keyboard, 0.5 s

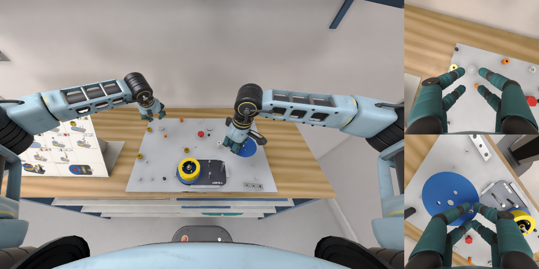R 125 441 292, 2 100 2, -69 3 -72, 0, tips 19 -8 131, 19 9 131, -19 5 130, -19 -5 130. L -222 439 465, -11 91 41, 97 0 26, 22, tips 19 19 131, 19 -19 131, -19 -19 131, -19 19 131. Base. Head 0 52. Camera 582, 0 78 62, 100 0 0

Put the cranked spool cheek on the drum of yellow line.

R> a39 s19 i1 q31 x1
